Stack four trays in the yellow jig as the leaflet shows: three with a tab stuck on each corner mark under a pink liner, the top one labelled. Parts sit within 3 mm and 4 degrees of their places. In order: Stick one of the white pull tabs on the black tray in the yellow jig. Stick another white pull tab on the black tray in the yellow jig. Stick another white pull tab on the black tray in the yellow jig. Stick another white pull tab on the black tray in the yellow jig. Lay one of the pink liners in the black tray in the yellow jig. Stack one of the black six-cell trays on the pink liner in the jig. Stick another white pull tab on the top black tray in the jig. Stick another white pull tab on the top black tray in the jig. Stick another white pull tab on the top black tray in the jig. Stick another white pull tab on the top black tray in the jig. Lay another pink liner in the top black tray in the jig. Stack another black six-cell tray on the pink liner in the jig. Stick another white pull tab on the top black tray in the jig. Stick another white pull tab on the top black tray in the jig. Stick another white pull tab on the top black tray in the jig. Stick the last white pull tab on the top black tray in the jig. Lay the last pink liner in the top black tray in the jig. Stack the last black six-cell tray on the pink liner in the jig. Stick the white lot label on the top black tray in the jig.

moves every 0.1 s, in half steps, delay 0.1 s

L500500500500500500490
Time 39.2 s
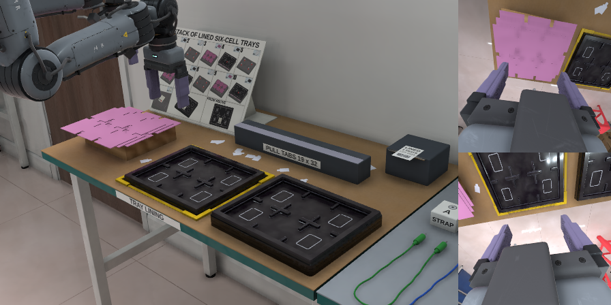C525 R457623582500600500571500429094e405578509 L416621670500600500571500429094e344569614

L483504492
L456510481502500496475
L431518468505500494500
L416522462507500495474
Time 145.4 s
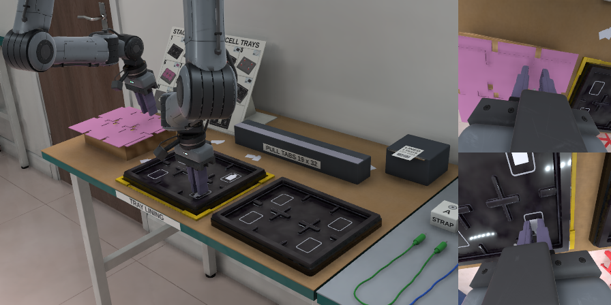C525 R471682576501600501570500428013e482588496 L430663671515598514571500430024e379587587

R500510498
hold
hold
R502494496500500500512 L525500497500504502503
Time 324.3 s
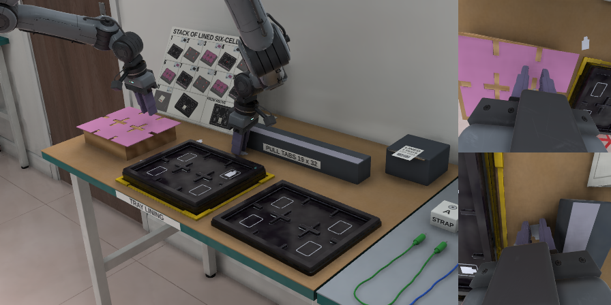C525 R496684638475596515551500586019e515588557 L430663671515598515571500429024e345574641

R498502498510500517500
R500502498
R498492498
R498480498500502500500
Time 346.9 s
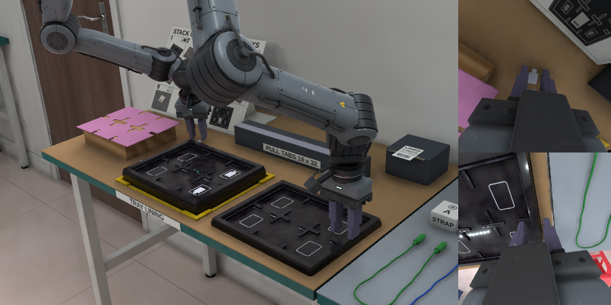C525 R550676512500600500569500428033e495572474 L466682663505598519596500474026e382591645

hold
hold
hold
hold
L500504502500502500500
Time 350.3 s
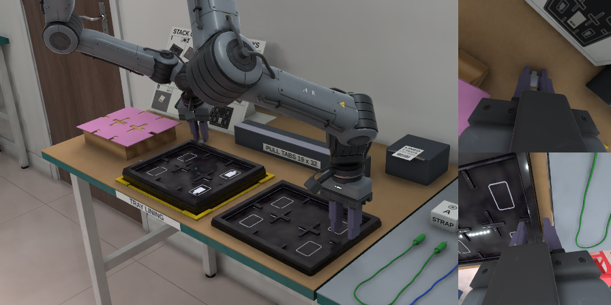C525 R550676512500600500569500428033e495572474 L468684664507598520596499472019e383591646

L500504500502500502509
L500502500510500499500
L498502498519500496500
L498502498521500494500
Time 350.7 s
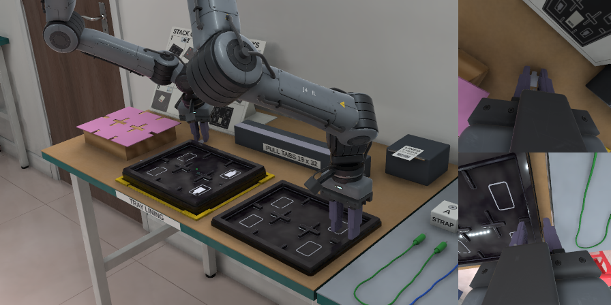C525 R550676512500600500569500428033e495572474 L468684664508596527596500472019e384590649

L498502498523500494500
L500502498525500493500
L498502500523500493500
L498502500515500496500
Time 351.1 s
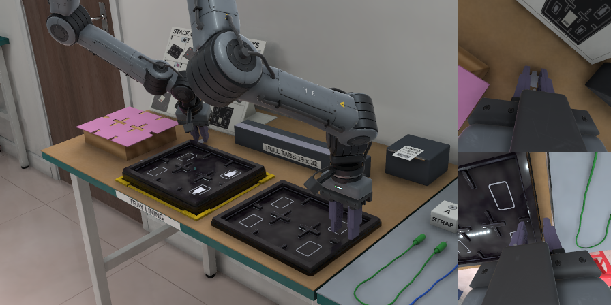C525 R550676512500600500569500428033e495572474 L468684663513589543596500472019e387587657

L498502500
L498492500
L498478496
L500458486498506502500
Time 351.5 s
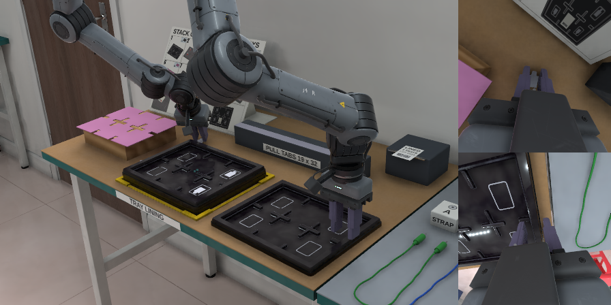C525 R550676512500600500569500428033e495572474 L468681663514588545596500472019e387587659

L497448473496512502500
L494454461496516502500
L493466455496518502500
L494478445496522504500e494488517
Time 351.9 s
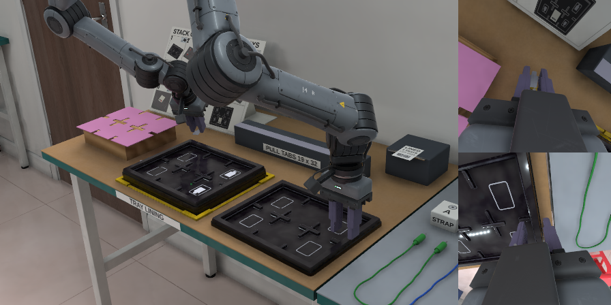C525 R550676512500600500569500428033e495572474 L467671655517590541592500461019e382583663

L493490433494526503500
L492498429494528503500
L490502426491530505500
L490506428491530505500
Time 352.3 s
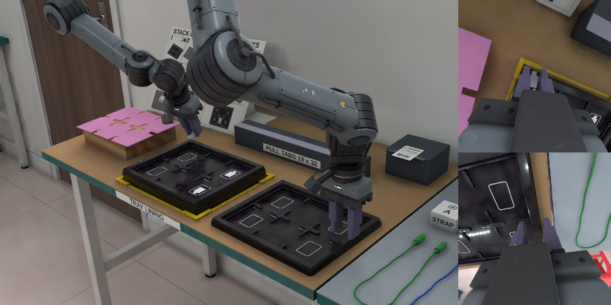C525 R550676512500600500569500428033e495572474 L465670640522592532582500443019e382583664

L491510433494526503500
L494514447496520504500
L496516463496516504500
L496510479
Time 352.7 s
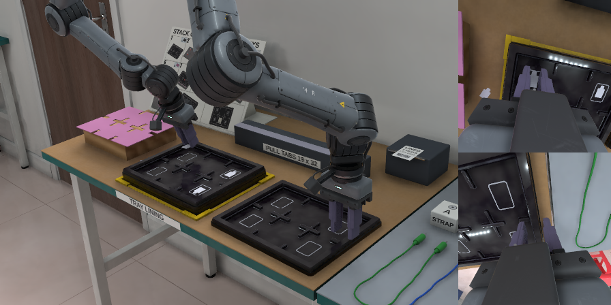C525 R550676512500600500569500428033e495572474 L463673628524594524571500430019e383584662

hold
hold
hold
L500514502500500500507
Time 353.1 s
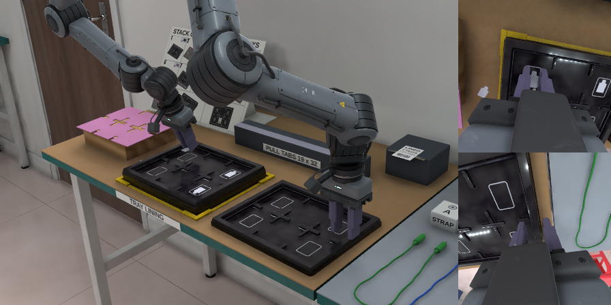C525 R550676512500600500569500428033e495572474 L463673627524594524571500429019e383584662

L500524504e510504497
L500522502
L502516502
L500512500
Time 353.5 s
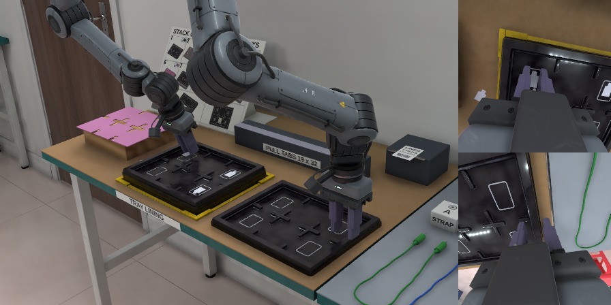C525 R550676512500600500569500428033e495572474 L463678628524594524571500429019e384585661

L500506498502500500510
L500502500502500500506
hold
hold
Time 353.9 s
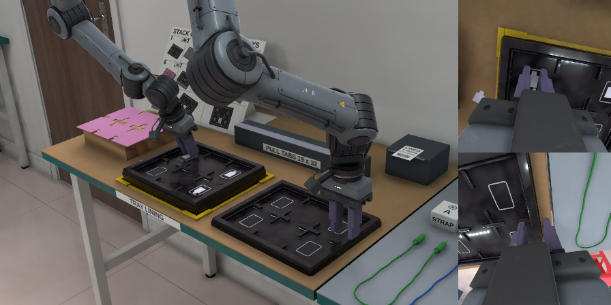C525 R550676512500600500569500428033e495572474 L463679628524594525571500429019e385585661

hold
hold
L500500498498500502500
L497498492491500507500
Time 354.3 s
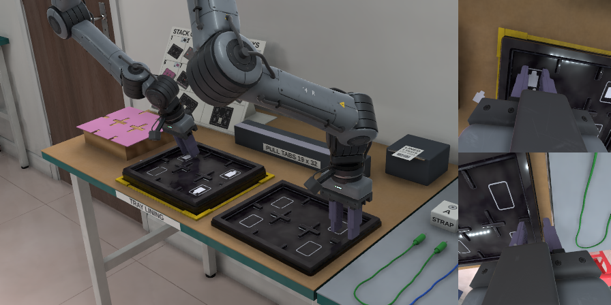C525 R550676512500600500569500428033e495572474 L463679628524594524571500429025e384585660

L491496487484500514500
L487496487480500518500
L487498489482500518500
L491498493489500511500
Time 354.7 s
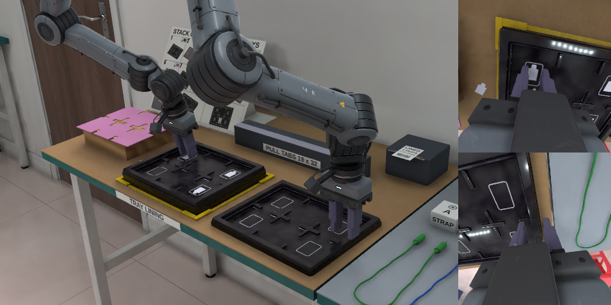C525 R550676512500600500569500428033e495572474 L460678625512599512571500429025e377588650

hold
L500500502500500502500
L502500502500500500488
L500500498500500500500
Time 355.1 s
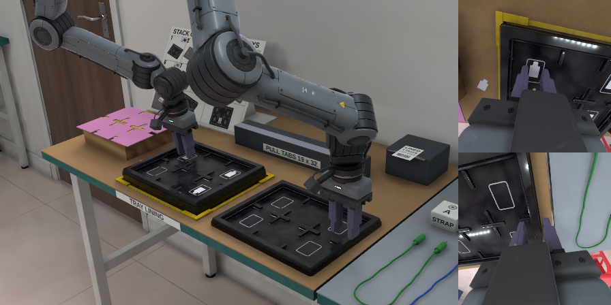C525 R550676512500600500569500428033e495572474 L460678625510599510571500429025e376589647

hold
hold
hold
hold
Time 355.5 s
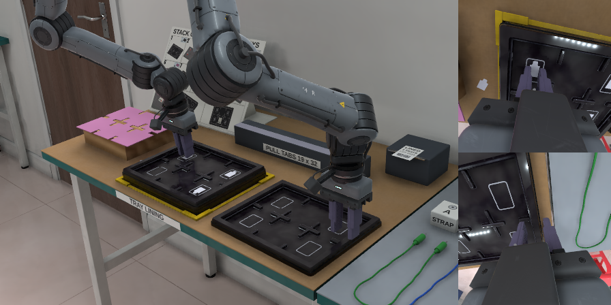C525 R550676512500600500569500428033e495572474 L460678625510599510571500429013e376589647

L502502500498500502500
L504506500489500511500
L502510500482500518500
L496516498486500515500
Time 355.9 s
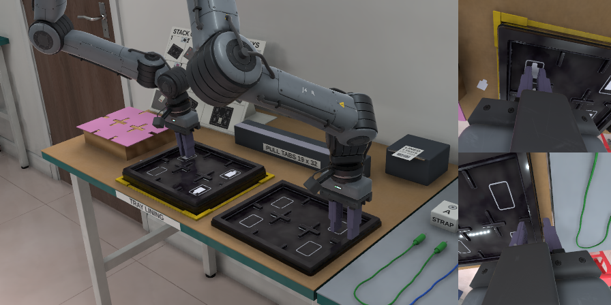C525 R550676512500600500569500428033e495572474 L461679625503600503571500429013e377592637

L496516500
L498510504
L498510504500498500500
hold
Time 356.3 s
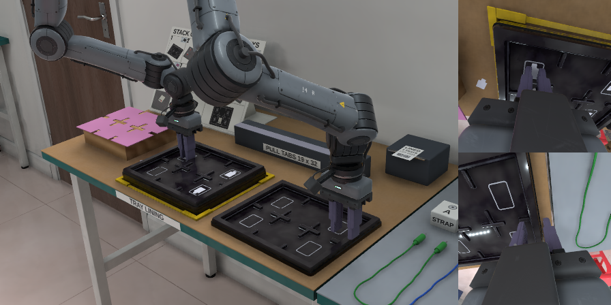C525 R550676512500600500569500428033e495571474 L460680624500600500571500429013e379593634

hold
L496492502500500500529
R500500500 L496476504500496500500
L494468501500490500500
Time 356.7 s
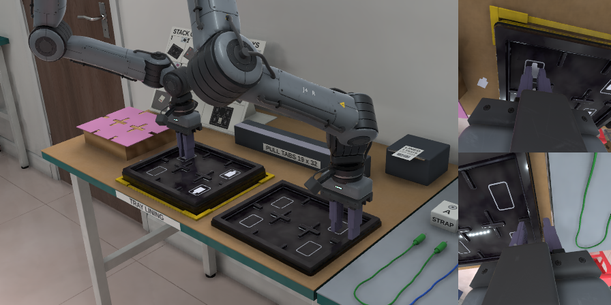C525 R550676512500600500569500428033e495572474 L460678625500600500572500430013e377593633

L490472501502482500500
L486480502502472500500
L479488506500468500500
L477492504500466500500
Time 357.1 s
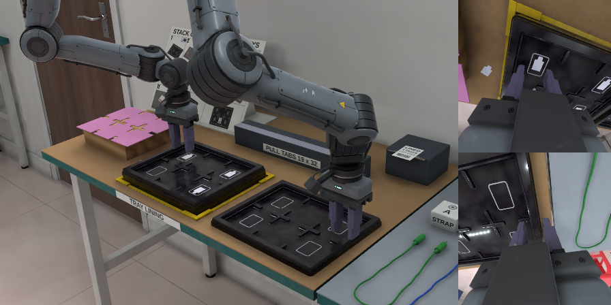C525 R550676512500600500569500428033e495572474 L457673626500600500584500445042e372592628

L479494504500466500500
L479496504500466500500e479492494
L479500504500464500500
L479500506500464500500
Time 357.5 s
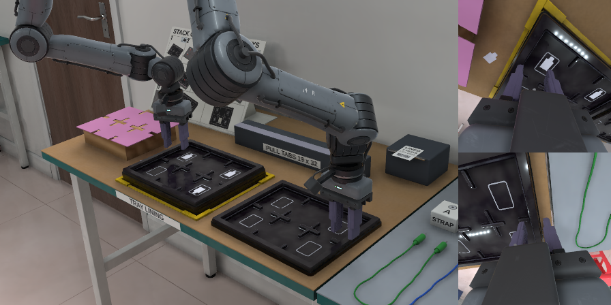C525 R550676512500600500569500428033e495571474 L452672627500600500595500469042e367590626

L477500504500464500500
L479500504500464500500
L479500506502466500500
L479500504502466500500
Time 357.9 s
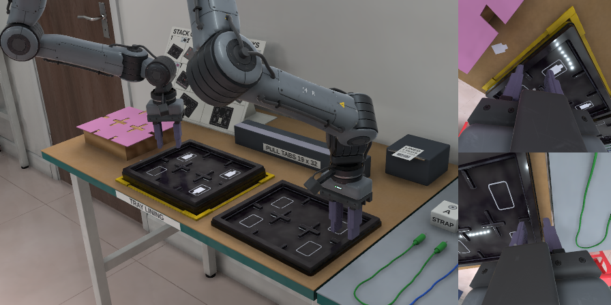C525 R550676512500600500569500428033e495571474 L447672627500600500600500496042e362588622

L477500504500464500500
L477500504500464500500
L479500504500466500500
L479500506500466500500
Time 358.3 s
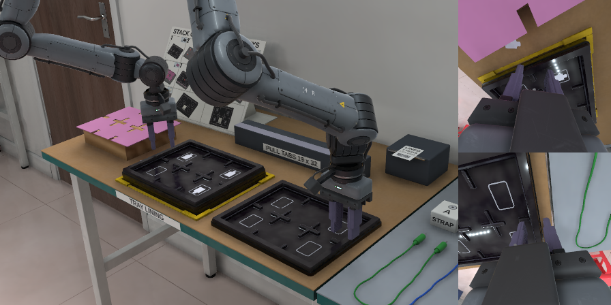C525 R550676512500600500569500428033e495571474 L442672629500600500597500523042e358586618

L477500504500464500500
L477502504500464500500
L479502504500466500500
L481504504502466500500e487492489
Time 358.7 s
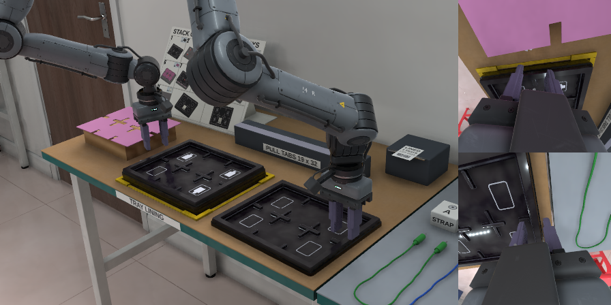C525 R550676512500600500569500428033e495571474 L438672629500600499587500549042e356584612

L481510504502468500500e489492491
L479524506500470500500e498496484
L481536504500470500500e504500480
L486538500500476500500
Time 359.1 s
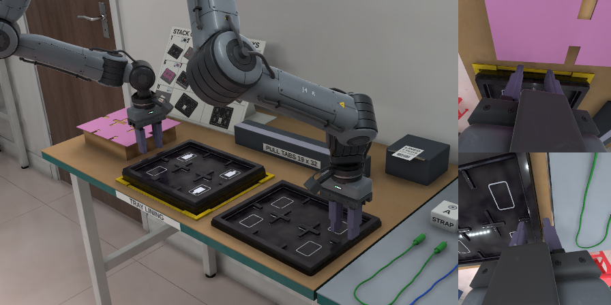C525 R550676512500600500569500428033e495572474 L433677630500600500573500569042e355583608

L490534501500482500500
L494520501500490500500
L498506502
hold
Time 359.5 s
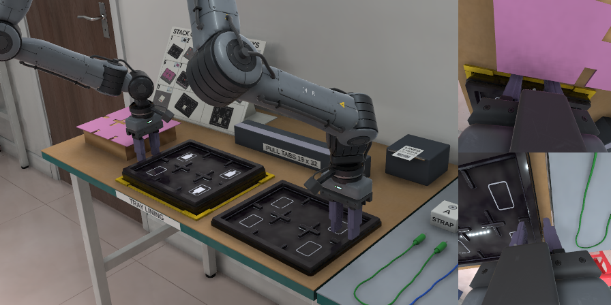C525 R550676512500600500569500428033e495572474 L432682631500600500567500575042e356584606

hold
L495506506
L491514509
L491514507498500502500
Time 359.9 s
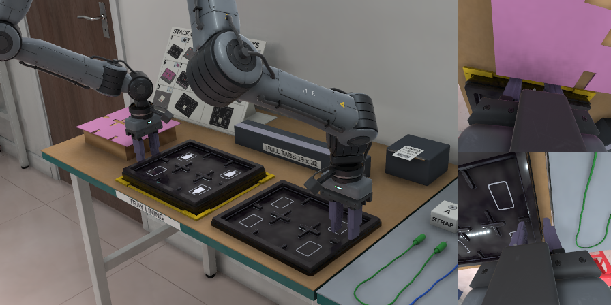C525 R550676512500600500569500428033e495572474 L431684632500600500567500574042e357584606

L498510502
L502508500
L500506500
L496504498
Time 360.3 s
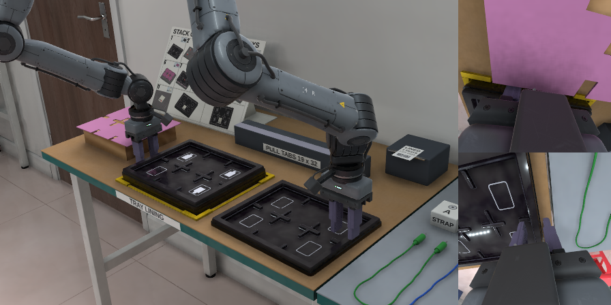C525 R550676512500600500569500428033e495572474 L431685632499600499567501574042e358584605

L494506495
L493504491
L494504485
L494504483
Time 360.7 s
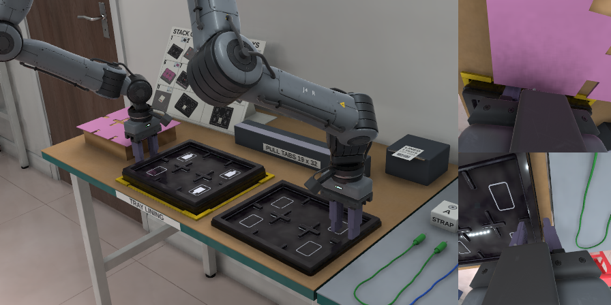C525 R550676512500600500569500428033e495572474 L430685631500600500567500574042e357584605

L494504481
L496504479
L496504477
L496504479
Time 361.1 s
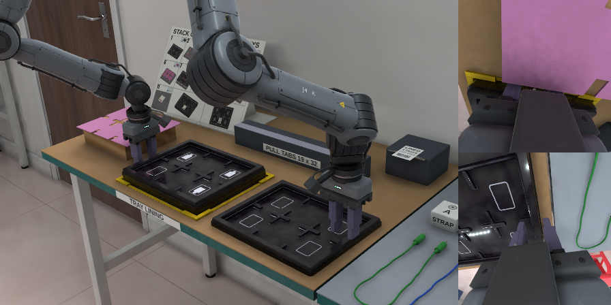C525 R550676512500600500569500428033e495572474 L429685629500600500566500575042e356583605

L498504482
hold
L499504492
hold
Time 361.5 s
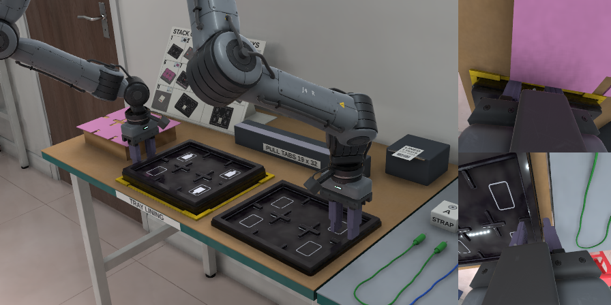C525 R550676512500600500569500428033e495572474 L429685627500600500566500575042e355583605

hold
L500504496498500502488
L500504500500500500500
L496504504
L493504507
L489504507
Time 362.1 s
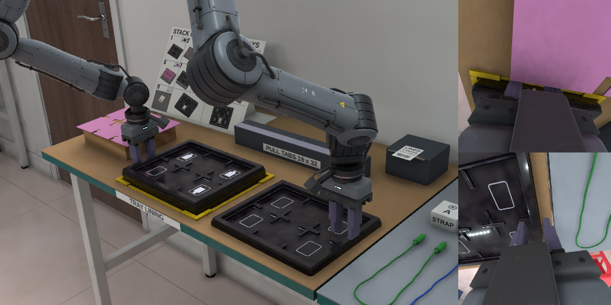C525 R550676512500600500569500428033e495572474 L429685628500600500567500575030e355583605

L489504507
L487504507500500502500
L490504503
L492504497
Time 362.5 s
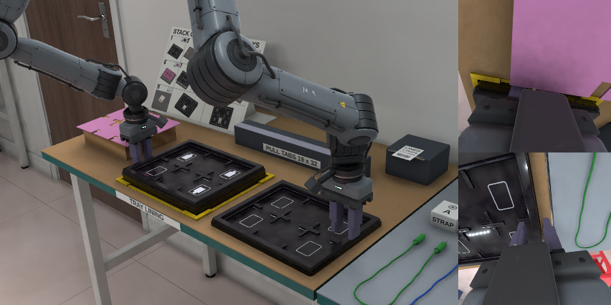C525 R550676512500600500569500428033e495572474 L427685629500600500567500574030e354582604

L492504495
L493504491
L497504490
L497504488498500500500
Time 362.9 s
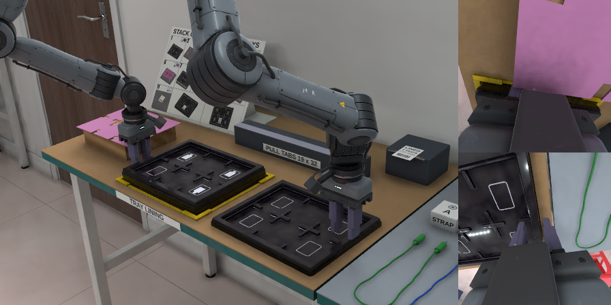C525 R550676512500600500569500428033e495572474 L427685628500600500567500574030e354582605

L500504486e500500504
L502504486
L501504488
L502504484
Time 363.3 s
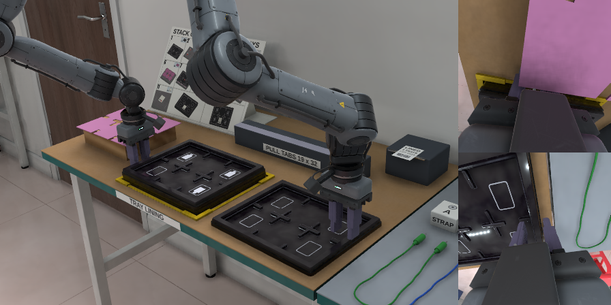C525 R550676512500600500569500428033e495572474 L426685626500600500567500575030e353581605

L501504488
L501504490
L501504488
hold
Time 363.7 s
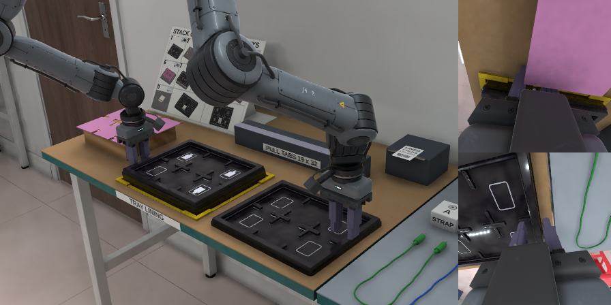C525 R550676512500600500569500428033e495572474 L426685625500600500567500575030e353581605

L503504490
hold
hold
L504504502
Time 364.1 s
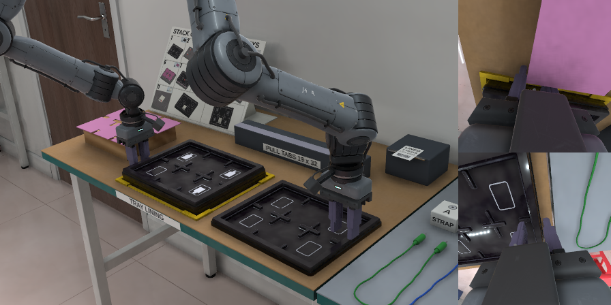C525 R550676512500600500569500428033e495572474 L426685624500600500567500575030e353581605

L505502509
L503502512500500502500
L500504516
L496504520
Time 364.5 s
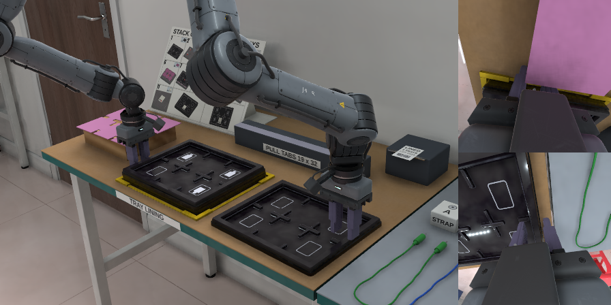C525 R550676512500600500569500428033e495572474 L426685624499600499567501574029e353581605

L494504521502500498497
hold
hold
L495502508500498502500
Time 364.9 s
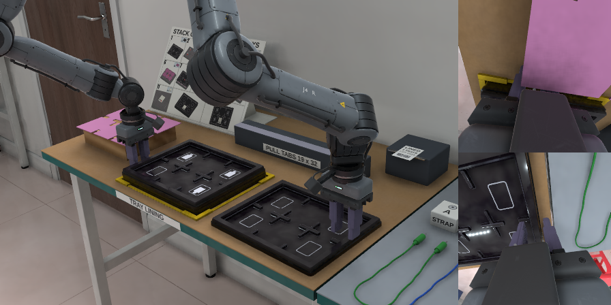C525 R550676512500600500569500428033e495572474 L426685626500600500567500574026e353581605

L498502504500498502497
hold
hold
L496504502
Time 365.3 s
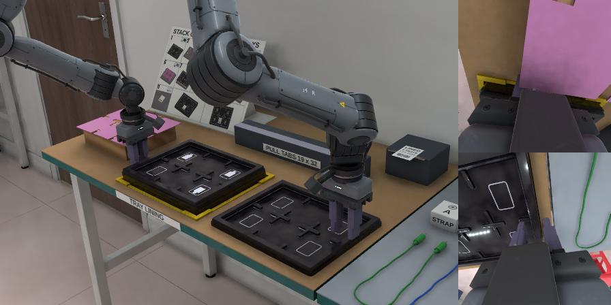C525 R550676512500600500569500428033e495572474 L426685627500600499567501574023e353581605

L494504499
L490504497
L489504495
L487504490
L487504489
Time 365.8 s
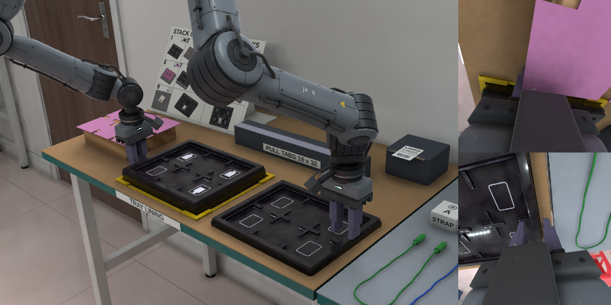C525 R550676512500600500569500428033e495572474 L425685626500600500567500574022e352580605

L486504484
L484504482
L482504482
L484504480
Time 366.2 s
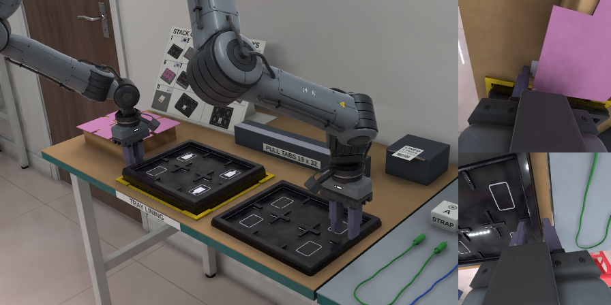C525 R550676512500600500569500428033e495572474 L422685624500600500567500575023e350579604

L484504482
L484504482
L484504482e490494503
L484504480e489494505
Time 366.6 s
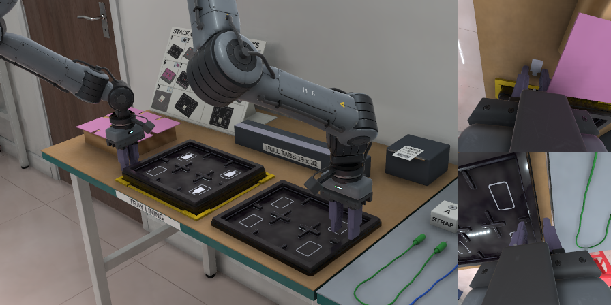C525 R550676512500600500569500428033e495572474 L419685621500600500567500575023e347577604

L484504480
L489504489
L489504489
L489504489
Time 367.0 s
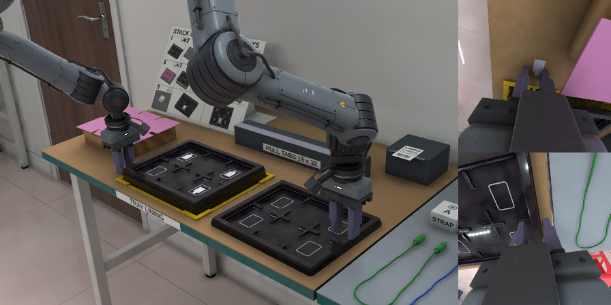C525 R551676512500600500569500428033e495572474 L417685618500600500567500575023e345575604

L493504491
hold
hold
L498502498
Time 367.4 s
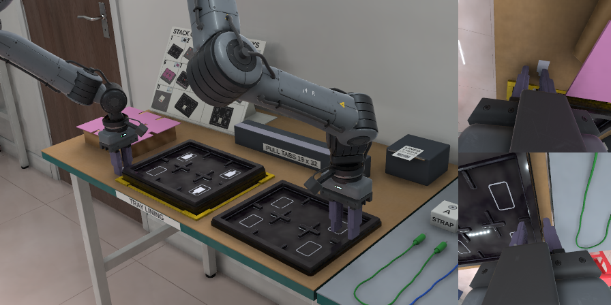C525 R550676512500600500569500428033e495572474 L416685617500600500567500574023e345575604

L500500500
L502494500
L504490504500500500503
L511492511
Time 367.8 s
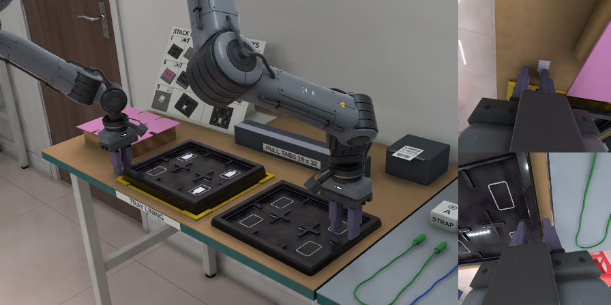C525 R550676512500600500569500428033e495572474 L416684616499600500567501574023e345575604

L516494518
L515496514
L506498505500500498500
hold
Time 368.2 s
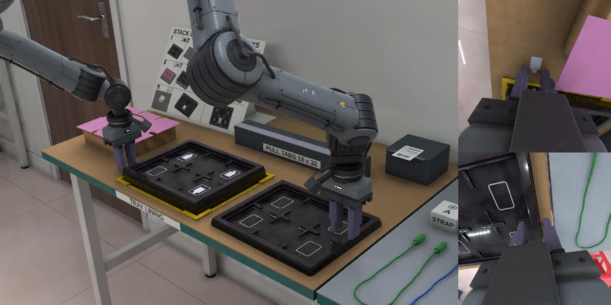C525 R550676512500600500569500428033e495572474 L418683619500600500567500574026e346576604

hold
hold
hold
hold
L498506500498498502497
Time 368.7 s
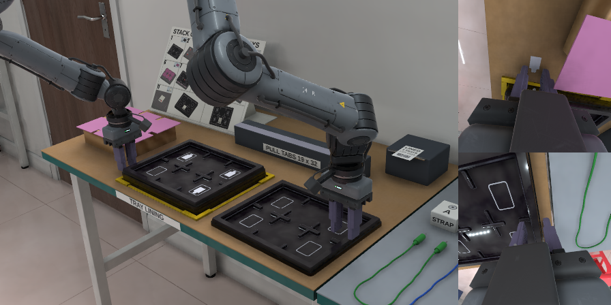C525 R550676512500600500569500428033e495572474 L418683619500600500567500574026e346576604

L498510500496494504500
L500510498
L500508500498500502500
L500506500
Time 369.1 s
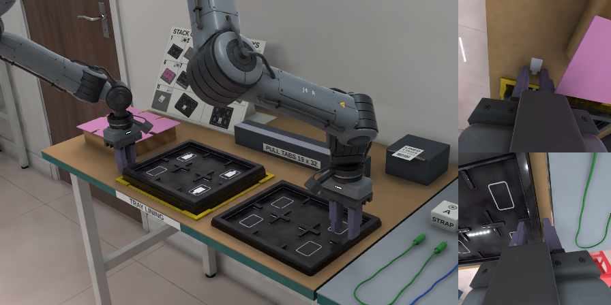C525 R550676512500600500569500428033e495572474 L418685619498600498565503576023e348577602

L500506500
L498508498
L494508495
L493508493
